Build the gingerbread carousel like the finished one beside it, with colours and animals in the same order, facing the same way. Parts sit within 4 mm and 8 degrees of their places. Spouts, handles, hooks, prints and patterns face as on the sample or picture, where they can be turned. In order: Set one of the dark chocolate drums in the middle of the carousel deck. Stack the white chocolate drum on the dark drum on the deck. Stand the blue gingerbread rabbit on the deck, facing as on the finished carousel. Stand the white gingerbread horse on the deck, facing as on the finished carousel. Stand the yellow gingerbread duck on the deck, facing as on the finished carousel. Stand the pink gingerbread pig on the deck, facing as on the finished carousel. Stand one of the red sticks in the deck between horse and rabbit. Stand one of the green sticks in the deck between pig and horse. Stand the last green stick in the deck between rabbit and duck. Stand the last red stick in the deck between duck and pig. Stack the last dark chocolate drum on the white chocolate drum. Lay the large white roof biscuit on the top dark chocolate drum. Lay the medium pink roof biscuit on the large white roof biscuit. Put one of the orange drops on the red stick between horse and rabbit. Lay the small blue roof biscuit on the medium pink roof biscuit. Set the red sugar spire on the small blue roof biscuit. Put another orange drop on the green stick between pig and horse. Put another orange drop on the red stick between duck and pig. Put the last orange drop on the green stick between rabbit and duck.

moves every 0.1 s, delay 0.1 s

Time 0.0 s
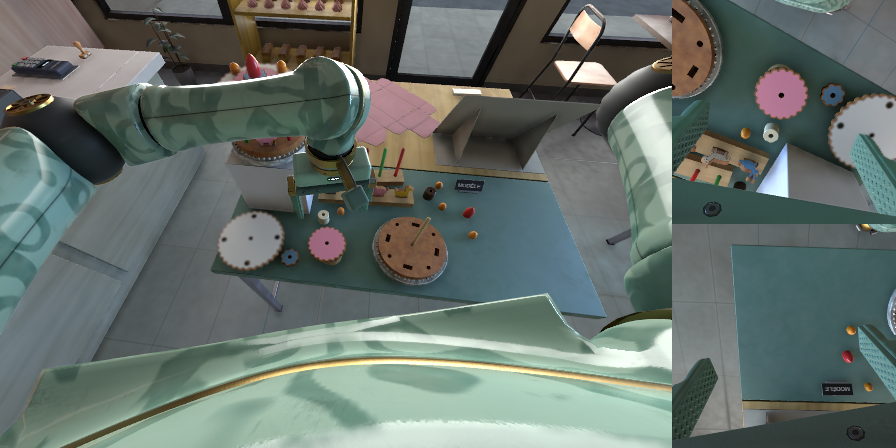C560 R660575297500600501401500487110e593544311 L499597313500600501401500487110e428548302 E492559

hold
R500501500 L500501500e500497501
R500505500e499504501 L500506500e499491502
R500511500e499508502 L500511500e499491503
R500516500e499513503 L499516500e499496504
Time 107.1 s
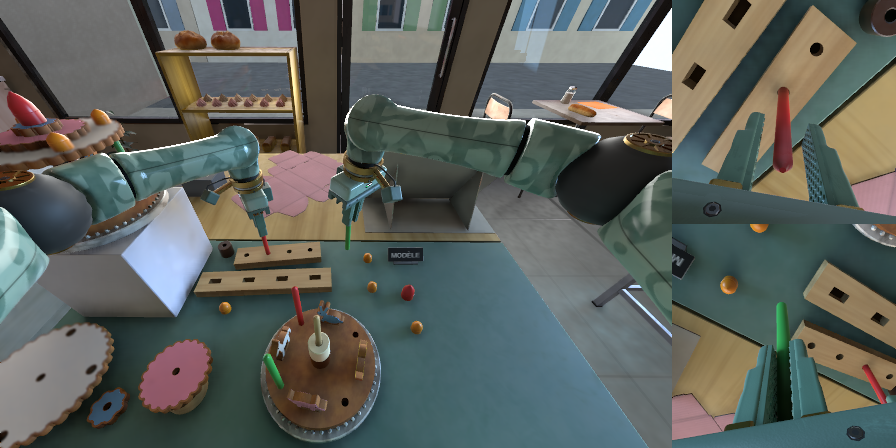C542 R510590351489599511428500430011e574535302 L453607365500600501452500588031e417545302 E500541

hold
L500499500500500500478
hold
hold
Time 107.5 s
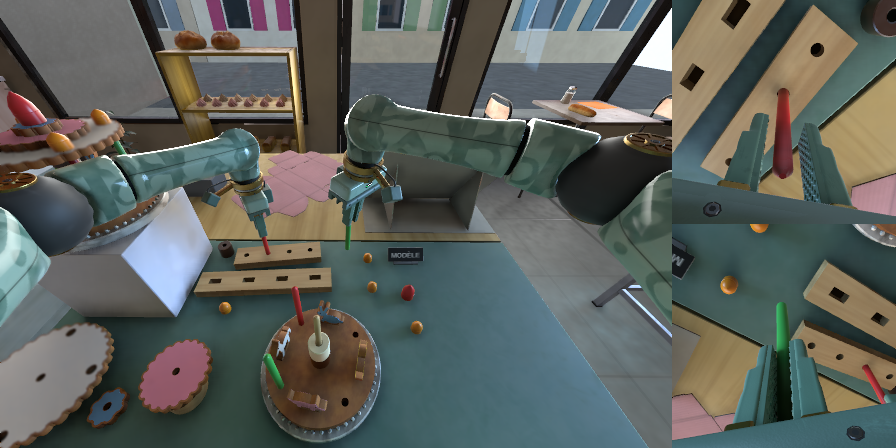C542 R510590351489599511428500431011e574535302 L453608365500600501452499588011e417545302 E500541

L500499499500500500497
hold
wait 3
R501501492 L500495500
R501503483 L500489500
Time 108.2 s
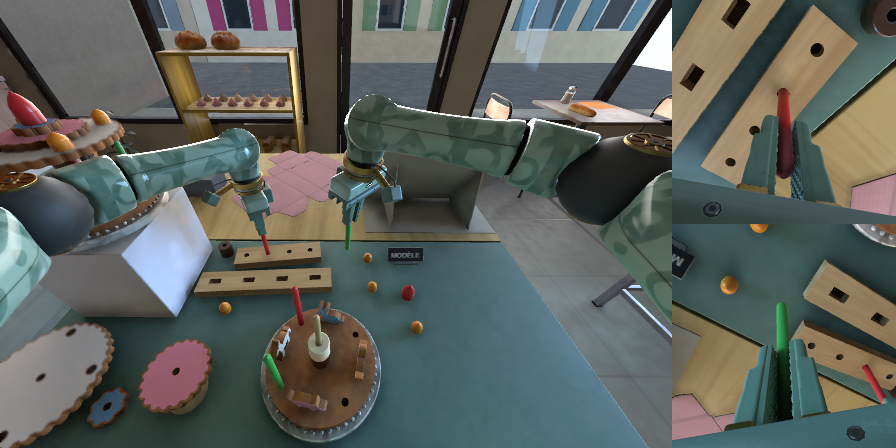C542 R510590351489599511428500431011e574535302 L453608365500600500452500588011e417545302 E500541

R503506472500499500500 L501481499
R503508462 L501475497e498484499
R503510455 L504474493e496481498
R503510452500499500500 L508476486500501500500
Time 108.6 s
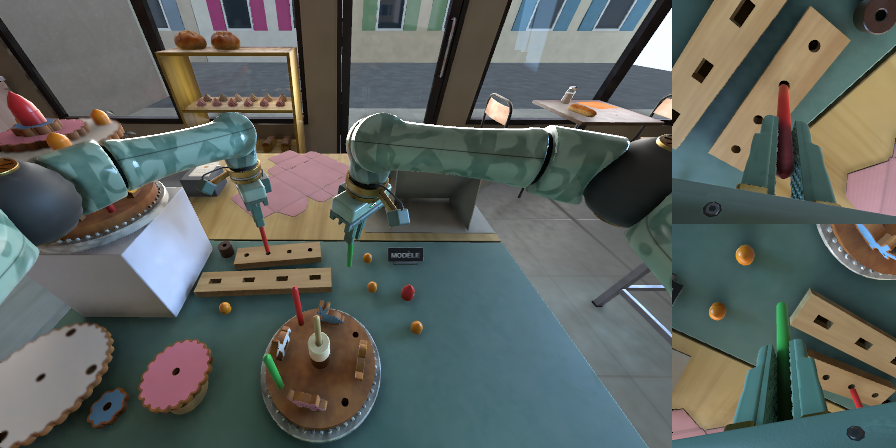C542 R511593337489599511429500430011e580535300 L453599364500600501452499587011e416541302 E500541

R503511452 L514480476500502500500
R503511452499499500500 L518483467500502500500
R502511453 L521486462500502500500
R502510457499499499500 L523487461499503500500
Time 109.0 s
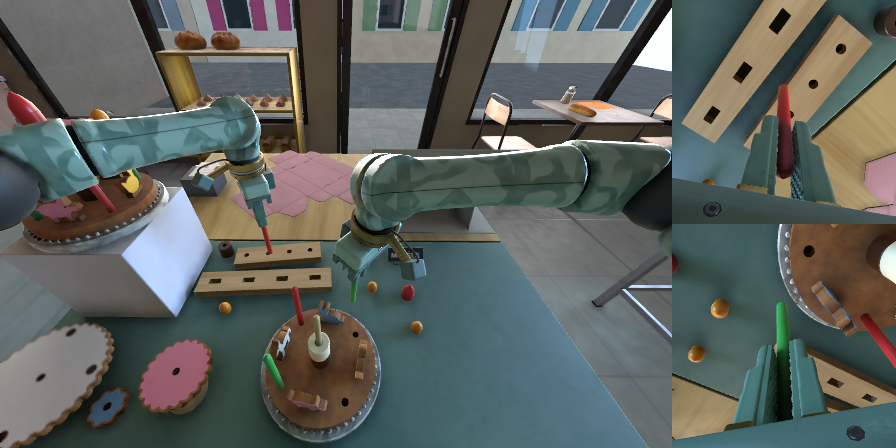C542 R511598317489599511430500429011e587535298 L460591353500600502454499589011e411534300 E500541

R502507467 L523488461499503500500
R502504479499499500500 L521489464499502500500
R501502489 L516491473499502500500
L511494482
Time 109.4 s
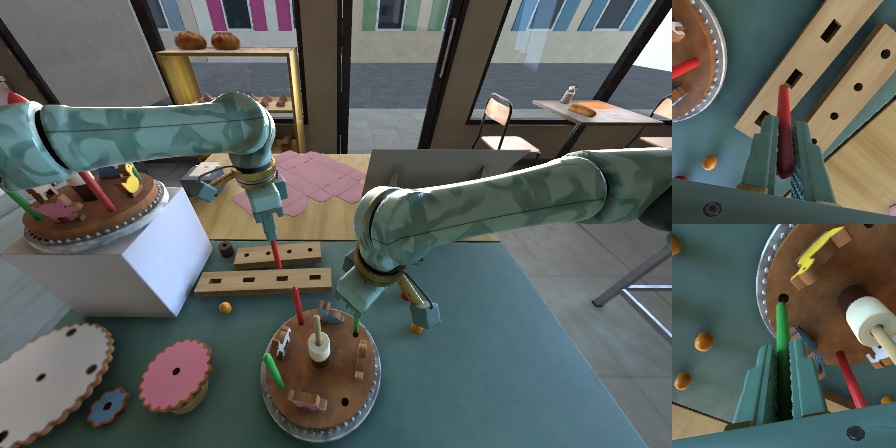C541 R512601305489599510431500428011e589534298 L469587338500600501457499590011e408528297 E500541

L505497491
hold
L500499499
hold
hold
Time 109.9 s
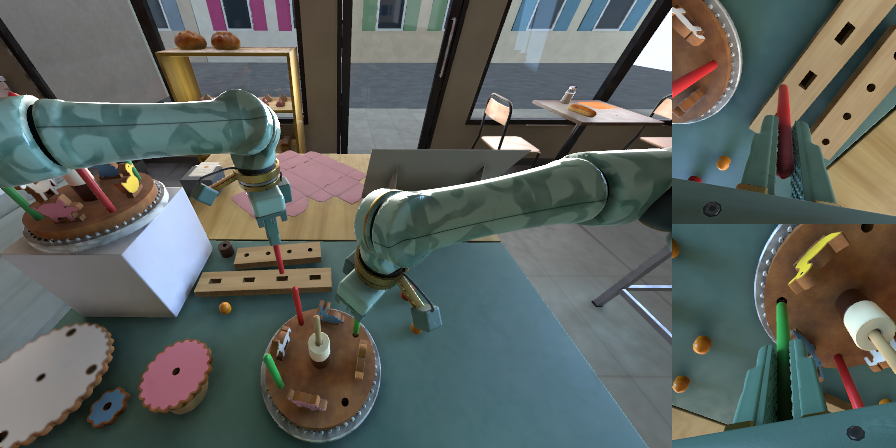C542 R512601304489599510431499428011e589534298 L470585334500600501458499591011e409526297 E500541

R500501500
R500502499
R500503499
R500504499
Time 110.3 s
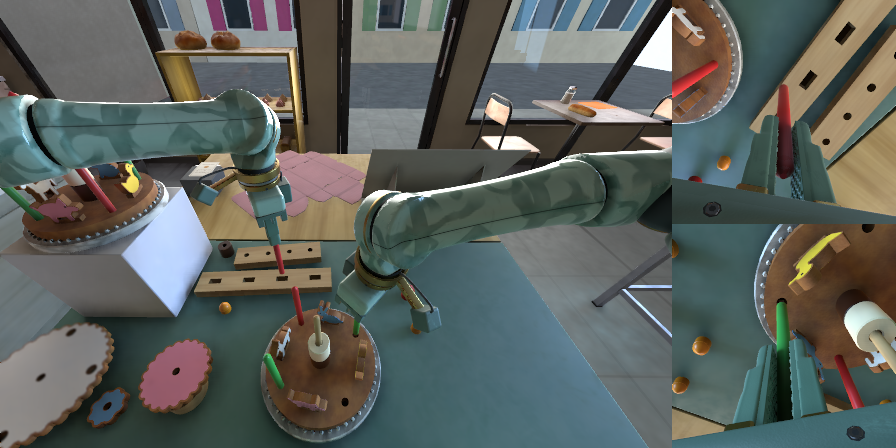C542 R512602304489599510431499428011e589535298 L470585334500600501458499591011e409526297 E500541

R500505499
R500506499
R500506499
R500505500
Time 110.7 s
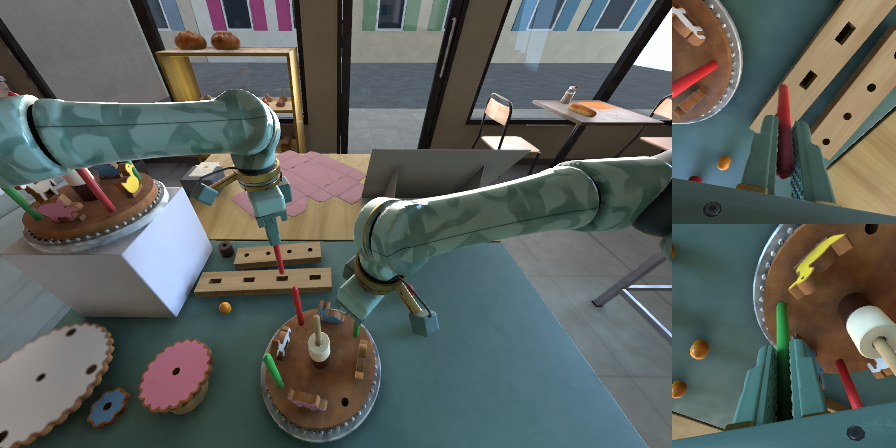C542 R512604304489599510431499428011e589536298 L470585334500600501458499591011e409526297 E500541

R500505500
R500505500
R500505499
R500505499
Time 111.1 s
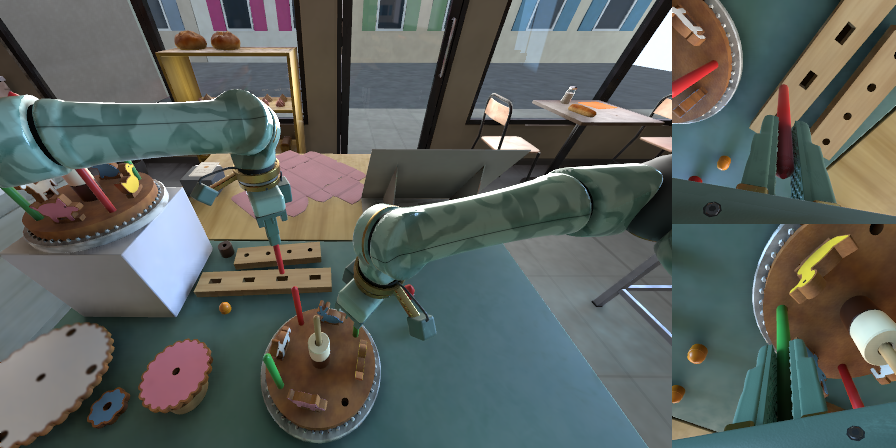C542 R512607304489599510431500428011e588538298 L470585334500600501458499591011e409526297 E500541

R500505499
R500505500
R500504500
R500503499
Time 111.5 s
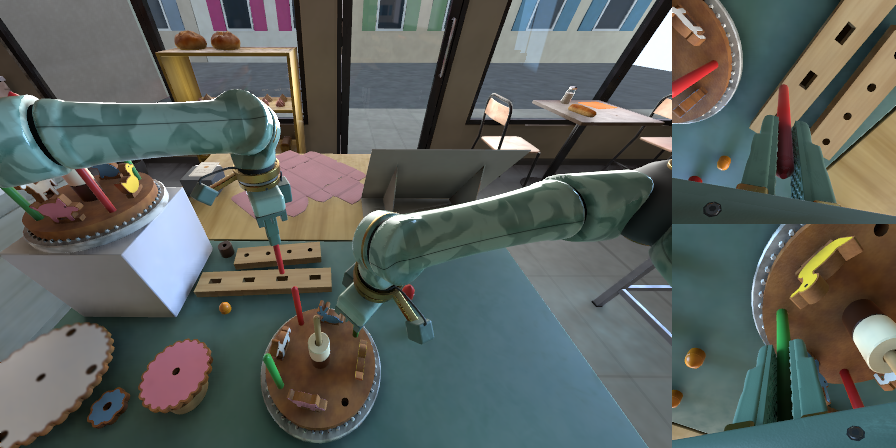C542 R512609304489599510431500428011e588540298 L470585334500600501458499591011e409526297 E500541

R500501499
hold
hold
R500500500
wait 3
R500500499500500500514
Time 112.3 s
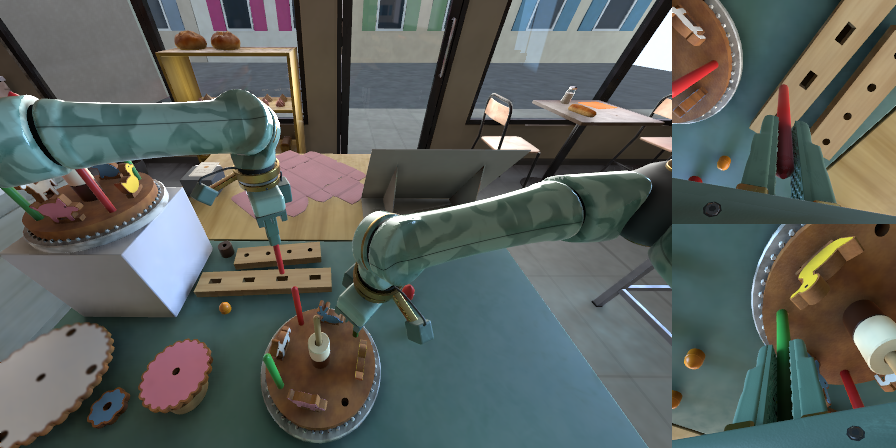C542 R512609304489599510431499428011e588540298 L470585334500600501458499591011e409526297 E500541

hold
hold
hold
R500497500
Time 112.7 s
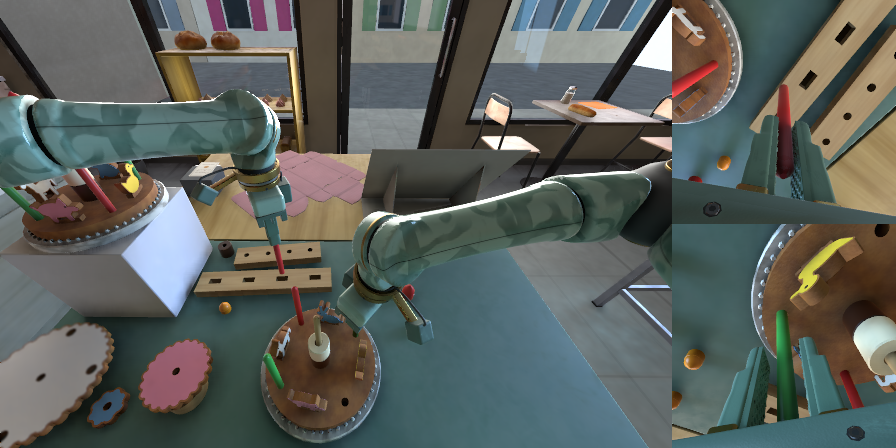C542 R512610304489599510431499428025e588540298 L470585334500600501458499591011e409526297 E500541

R501493499
R501486498
R502477497
R503470497 L502499498
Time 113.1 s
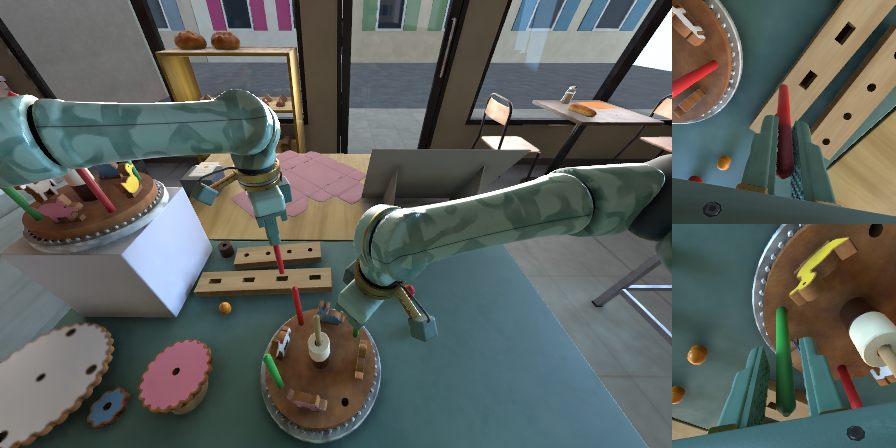C542 R512605303489599510431499428025e589538298 L470585334500600501458499591011e409526297 E500541

R504465498501501500500 L508497494501502499500
R505465501501502501503 L516494488501504499500
R509470509501504501500 L526491480501505499500
R515478520501506501503 L534490473502507498500
